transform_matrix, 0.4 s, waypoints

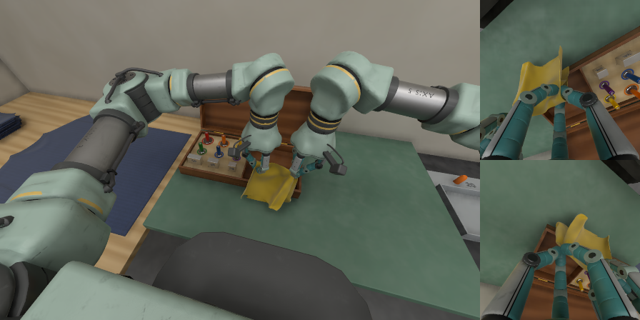R 436 -54 1003, 0 6 -100, 2 100 6, 0, tips 0 -4 147, 10 3 147, -6 5 149. L 436 55 991, 0 0 -100, 2 100 0, 2, tips 0 6 148, 9 -6 148, -9 -6 148. Base. Head 15 48. Camera 103 20 1386, 64 17 -75, 25 -97 0
right matrix: -1.000 0.017 0.000 0.436 0.017 0.998 0.056 -0.054 0.001 0.056 -0.998 1.003; gripper: 0.000; thumb: 0.000 -0.004 0.147; index: 0.010 0.003 0.147; middle: -0.006 0.005 0.149
left matrix: -1.000 0.017 -0.002 0.436 0.017 1.000 0.003 0.055 0.002 0.003 -1.000 0.991; gripper: 0.002; thumb: 0.000 0.006 0.148; index: 0.009 -0.006 0.148; middle: -0.009 -0.006 0.148
base: 0.000 0.000 0.000
head: 0.255 0.839

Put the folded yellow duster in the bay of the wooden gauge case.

right matrix: -0.998 -0.067 -0.003 0.580 -0.067 0.996 0.061 -0.054 -0.001 0.061 -0.998 0.936; gripper: 0.012; thumb: 0.000 0.012 0.138; index: -0.010 -0.006 0.135; middle: 0.017 -0.010 0.133
left matrix: -0.998 -0.066 0.005 0.570 -0.066 0.998 0.001 0.056 -0.005 0.000 -1.000 0.924; gripper: 0.012; thumb: 0.000 -0.013 0.137; index: -0.013 0.008 0.133; middle: 0.012 0.007 0.133
head: 0.252 0.839
